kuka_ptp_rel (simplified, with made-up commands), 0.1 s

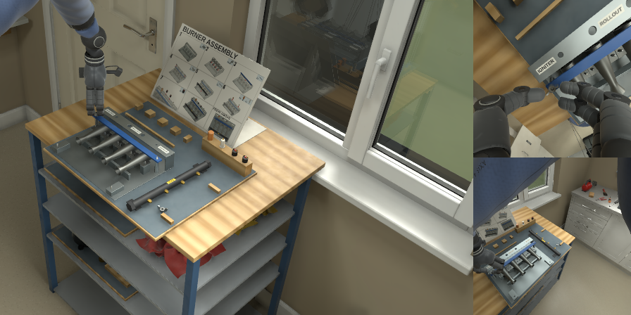R joints -17 135 -20 110 -38 28 -60, 564 -707 1000, -1 0 -100, -100 -4 1, 22, tips 0 -23 159, 15 22 160, -15 22 160. Torso joints 669. Base. Camera -1074 -880 2131, 77 -15 -62, -10 -99 12

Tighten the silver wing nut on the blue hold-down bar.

PTP_REL {A1 -0.48, A2 1.01, A3 -1.00, A4 0.04, A5 2.16, A6 0.57, A7 -10.31}
GRIP(21.9)
